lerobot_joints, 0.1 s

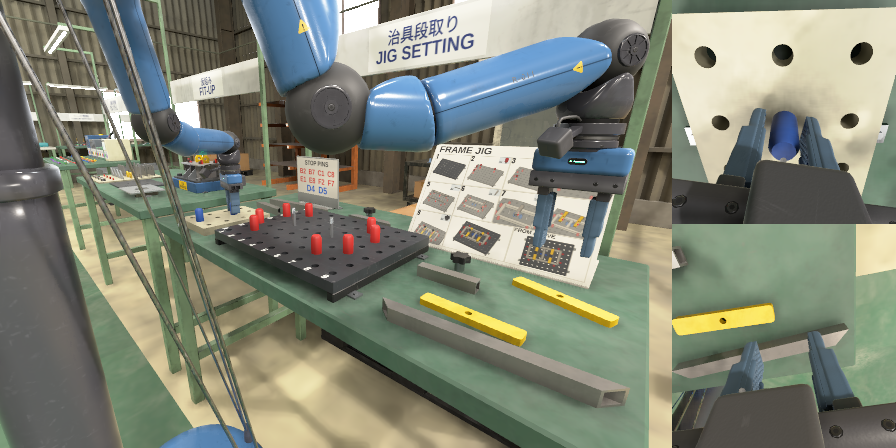R joints 42 12 95 0 -107 -42, 397 -500 162, 0 0 -100, 0 -100 0, 42. L joints 34 9 78 0 -87 -46, 420 443 44, 0 1 -100, -20 -98 0, 33. Torso joints 831. Base. Camera -103 -557 306, 69 66 -29, 69 -72 0
{"right_j1.pos": 41.9, "right_j2.pos": 11.9, "right_j3.pos": 95.1, "right_j4.pos": -0.1, "right_j5.pos": -107.0, "right_j6.pos": -41.9, "right_grip.pos": 45, "left_j1.pos": 33.7, "left_j2.pos": 9.0, "left_j3.pos": 77.6, "left_j4.pos": -0.2, "left_j5.pos": -86.5, "left_j6.pos": -45.5, "left_grip.pos": 35, "t1.pos": 831.0, "forward.pos": 0.0, "left.pos": 0.0, "turn_left.pos": 0.0}

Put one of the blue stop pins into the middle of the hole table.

{"right_j1.pos": 41.9, "right_j2.pos": 11.9, "right_j3.pos": 95.1, "right_j4.pos": -0.1, "right_j5.pos": -107.0, "right_j6.pos": -41.9, "right_grip.pos": 45, "left_j1.pos": 33.7, "left_j2.pos": 9.1, "left_j3.pos": 77.6, "left_j4.pos": -0.2, "left_j5.pos": -86.5, "left_j6.pos": -45.5, "left_grip.pos": 0, "t1.pos": 831.0, "forward.pos": -0.1, "left.pos": 0.0, "turn_left.pos": 0.0}
